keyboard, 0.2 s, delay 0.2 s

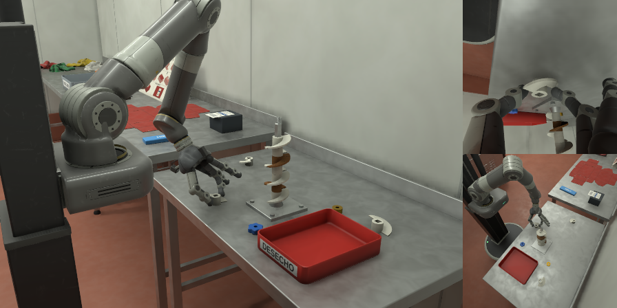R -63 578 1258, 51 82 -25, 52 -6 85, 44, tips 0 -35 176, 30 118 162, 0 32 178, -30 120 161. Camera 610, 0 33 94, 100 1 0

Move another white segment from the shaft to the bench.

> a6 r24 w4 index 0 2 -1
